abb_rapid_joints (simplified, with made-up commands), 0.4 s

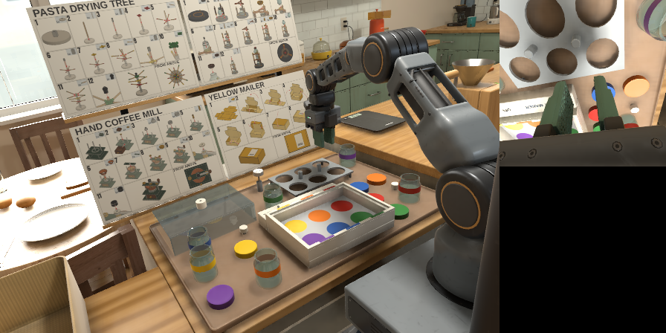R joints 12 45 67 0 68 -12, 620 -114 145, -1 0 -100, 0 -100 0, 28. Torso joints 506. Base. Camera -220 528 552, 83 -38 -41, -46 -88 -13
MoveAbsJ [11.5,45.0,67.2,0.0,68.2,-11.5], v10, fine, tool0;
g_MoveTo 27.7;
Set_torso [506.3];
Set_base [0.0,0.0,0.0];

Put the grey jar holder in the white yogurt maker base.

MoveAbsJ [10.7,54.0,60.1,0.1,65.8,-10.7], v200, fine, tool0;
